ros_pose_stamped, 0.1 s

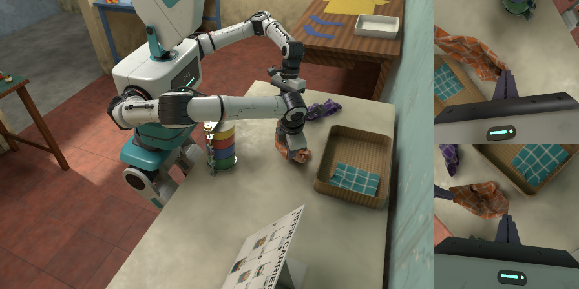R 561 -84 148, 1 33 -95, 51 -81 -28, 2. L 478 129 132, -3 -18 -98, -87 49 -7, 2. Base. Camera 661 -837 855, -33 67 -66, 92 39 -6
right_pose: {position: {x: 0.5611, y: -0.0837, z: 0.1482}, orientation: {x: -0.951, y: -0.261, z: -0.047, w: 0.159}}
right_gripper: {position: 0.0018}
left_pose: {position: {x: 0.4781, y: 0.1291, z: 0.1316}, orientation: {x: 0.500, y: -0.861, z: 0.071, w: 0.056}}
left_gripper: {position: 0.0022}
base: {forward: 0.0000, left: 0.0000, turn_left: 0.000}

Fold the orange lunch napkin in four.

right_pose: {position: {x: 0.5618, y: -0.0832, z: 0.1662}, orientation: {x: -0.967, y: -0.189, z: -0.037, w: 0.169}}
right_gripper: {position: 0.0004}
left_pose: {position: {x: 0.4867, y: 0.1315, z: 0.1496}, orientation: {x: 0.515, y: -0.851, z: 0.078, w: 0.063}}
left_gripper: {position: 0.0000}
